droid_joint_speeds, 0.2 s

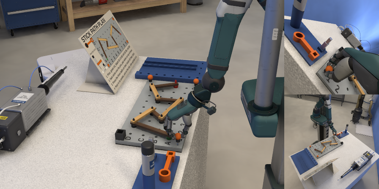R joints -89 33 138 -28 0, 55 422 965, 0 0 -100, 3 100 0, 16, tips 15 31 124, 24 61 125, 7 63 125. Torso joints 768. Base. Camera -1090 468 1774, 87 6 -49, 5 -100 -4

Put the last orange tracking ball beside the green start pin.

[0.01, 0.04, -0.02, -0.02, -0.01, 0.99, 0.000, 0.000, 0.000, 0.000, 0.000, 0.000, 0.000, 0.000, 0.000, 0.000, 0.000, 0.000, 0.00]
